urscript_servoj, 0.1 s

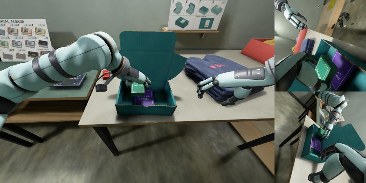R joints 102 109 -50 132 135 -74 17, 447 -235 971, 14 -10 -99, 57 82 0, 48, tips 12 9 105, 18 69 105, 4 69 105. L joints 104 50 -55 105 108 -77 1, 560 -16 915, 37 -1 -93, 4 100 0, 48, tips 13 -11 104, 18 -72 105, 3 -72 105. Torso joints 85. Base. Head -2 24. Camera 278 -4 1174, 71 -3 -71, -3 -100 1
servoj([1.7835, 1.9040, -0.8777, 2.3092, 2.3585, -1.2837, 0.3006]) # right
rq_move(104) # right
set_thumb([0.012, 0.009, 0.105]) # right
set_index([0.018, 0.069, 0.105]) # right
set_middle([0.004, 0.069, 0.105]) # right
servoj([1.8077, 0.8689, -0.9581, 1.8251, 1.8919, -1.3390, 0.0140]) # left
rq_move(103) # left
set_thumb([0.013, -0.011, 0.104]) # left
set_index([0.018, -0.072, 0.105]) # left
set_middle([0.003, -0.072, 0.105]) # left
set_torso([0.085])
set_base([0.000, 0.000, 0.0000])
set_head([-0.0341, 0.4105])

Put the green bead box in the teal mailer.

servoj([1.7832, 1.9024, -0.8781, 2.3082, 2.3576, -1.2841, 0.3010]) # right
rq_move(103) # right
set_index([0.018, 0.070, 0.105]) # right
servoj([1.7874, 0.8551, -0.9556, 1.7855, 1.8915, -1.3326, -0.0391]) # left
rq_move(150) # left
set_thumb([0.015, -0.043, 0.096]) # left
set_index([0.017, -0.053, 0.103]) # left
set_middle([0.004, -0.058, 0.103]) # left
set_base([0.000, 0.000, 0.0001])
